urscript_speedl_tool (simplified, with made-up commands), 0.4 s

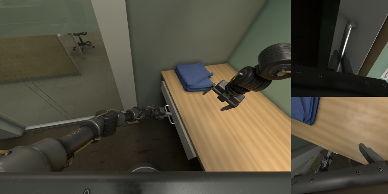R 365 454 336, -5 97 26, 65 23 -73, 108. L 188 738 409, 89 42 16, 41 -91 8, 12. Base. Head 0 52. Camera 1496, 0 78 62, 100 0 0

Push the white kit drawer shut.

right: speedl(in_tool([0.000, 0.000, 0.000, 0.00, 0.00, 0.00]), a=5)
right: rq_move(5)
left: speedl(in_tool([0.000, 0.005, 0.014, 0.12, 0.00, 0.00]), a=5)
left: rq_move(255)
set_base([0.000, 0.000, 0.000])
set_head([0.00, 0.00])
